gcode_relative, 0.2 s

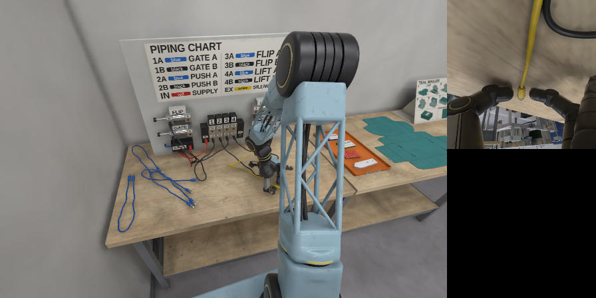R 522 -236 9, -28 -35 -89, 64 -76 10, 26, tips 0 -26 158, 30 122 159, 0 23 160, -30 125 157. Base. Head -16 40. Camera 22 180 750, 74 -21 -64, -28 -96 0

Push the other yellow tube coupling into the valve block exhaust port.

G91 G1 X0.0 Y0.0 Z0.0 A0.0 B0.0 C0.0 S18.9
M100 (thumb) 0.0 5.6 0.7
M100 (index) 0.0 -0.5 1.4
M100 (middle) 0.0 -5.3 -0.1
